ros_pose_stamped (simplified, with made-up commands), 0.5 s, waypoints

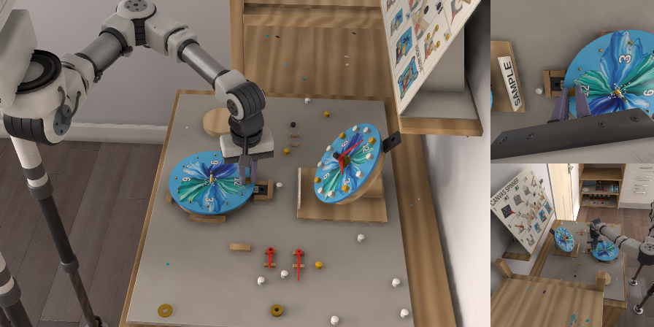R 643 72 58, 1 0 -100, -98 -20 -1, 13. Base. Camera 658 -942 1089, -1 72 -70, 100 1 -1
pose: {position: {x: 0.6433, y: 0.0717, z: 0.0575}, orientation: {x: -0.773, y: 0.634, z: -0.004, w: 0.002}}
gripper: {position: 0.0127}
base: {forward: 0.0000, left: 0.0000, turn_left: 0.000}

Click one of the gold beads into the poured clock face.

pose: {position: {x: 0.6433, y: 0.0718, z: 0.0606}, orientation: {x: -0.774, y: 0.633, z: -0.002, w: -0.002}}
gripper: {position: 0.0004}
base: {forward: 0.0003, left: 0.0002, turn_left: 0.000}
